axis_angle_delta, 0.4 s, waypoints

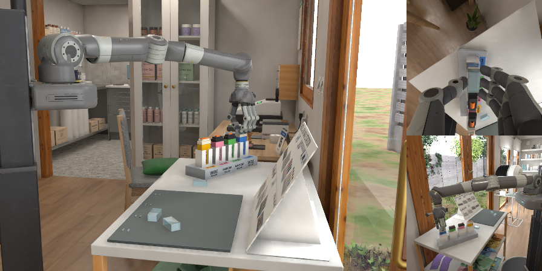R 810 80 168, -2 -8 -100, 38 -92 6, 22, tips 0 -25 175, 30 20 178, 0 21 178, -30 20 179. Base. Camera -69 -1455 438, 41 90 -17, 91 -41 1

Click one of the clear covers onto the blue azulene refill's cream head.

position: 0.0 -0.1 -0.2; rotation: -0.08 0.81 -0.58 0.1; gripper: 3.3; thumb: 0.0 -0.7 0.0; index: 0.0 0.7 0.0; middle: 0.0 0.7 0.0; ring: 0.0 0.8 0.0
base: 0.0 0.0 0.0
